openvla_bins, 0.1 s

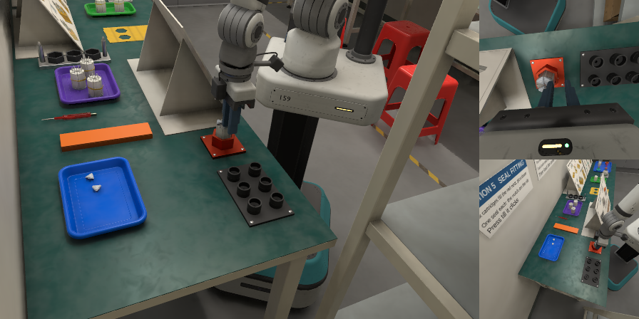R -22 -77 892, -11 77 63, 40 61 -68, 21. Camera 579, 10 -78 -62

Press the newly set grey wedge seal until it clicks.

128 125 125 128 128 128 49
